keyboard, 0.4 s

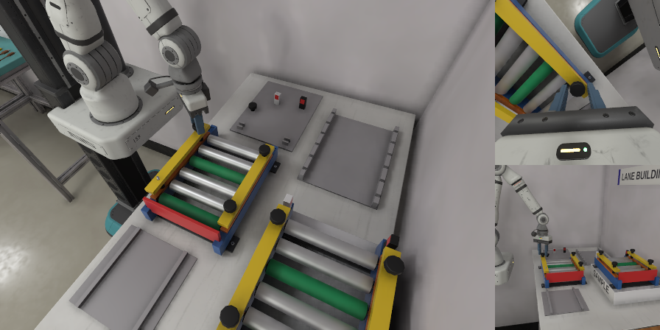R -154 523 573, 0 100 0, -45 -1 89, 38. Base. Camera 1501, -2 78 63, 100 3 0

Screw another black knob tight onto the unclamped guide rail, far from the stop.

> s1 q48
